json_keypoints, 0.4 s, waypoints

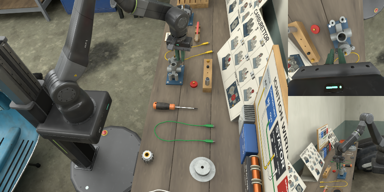R 509 311 917, 0 0 -100, -98 19 0, 13. Base. Camera 635 -520 1732, -25 57 -78, 97 19 -18
{"arm": {"points": [509.2, 311.4, 1037.2, 525.4, 308.2, 917.3, 493.1, 314.6, 917.2]}, "base": [0.0, 0.0, 0.000]}

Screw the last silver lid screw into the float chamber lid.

{"arm": {"points": [507.5, 311.7, 1037.4, 522.9, 308.7, 917.4, 491.4, 314.6, 917.4]}, "base": [-0.2, 0.1, 0.000]}
